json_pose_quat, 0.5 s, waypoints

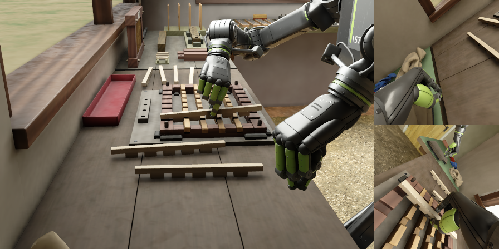R 448 -92 45, 28 7 -96, 16 98 12, 2, tips 15 34 124, 16 58 126, 7 45 63, -10 43 56, -22 42 51. L 444 357 85, -1 -1 -100, -100 -1 1, 0, tips 14 -38 123, 19 -49 125, 6 -44 68, -10 -41 60, -21 -40 55. Base. Camera 706 835 378, -19 -91 -36, -98 20 -1
{"right": {"position": [0.448, -0.092, 0.045], "rotation": [0.137, 0.090, 0.985, 0.048], "gripper": 0.002, "thumb": [0.015, 0.034, 0.124], "index": [0.016, 0.058, 0.126], "middle": [0.007, 0.045, 0.063], "ring": [-0.010, 0.043, 0.056], "little": [-0.022, 0.042, 0.051]}, "left": {"position": [0.444, 0.357, 0.085], "rotation": [0.008, 0.709, -0.705, -0.001], "gripper": 0.000, "thumb": [0.014, -0.038, 0.123], "index": [0.019, -0.049, 0.125], "middle": [0.006, -0.044, 0.068], "ring": [-0.010, -0.041, 0.060], "little": [-0.021, -0.040, 0.055]}, "base": [0.000, 0.000, 0.000]}

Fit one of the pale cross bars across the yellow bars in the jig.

{"right": {"position": [0.448, -0.092, 0.030], "rotation": [0.137, 0.090, 0.985, 0.047], "gripper": 0.000, "thumb": [0.018, 0.047, 0.120], "index": [0.018, 0.044, 0.121], "middle": [0.007, 0.044, 0.063], "ring": [-0.010, 0.043, 0.055], "little": [-0.021, 0.042, 0.051]}, "left": {"position": [0.443, 0.358, 0.085], "thumb": [0.015, -0.042, 0.122], "index": [0.019, -0.052, 0.125]}}
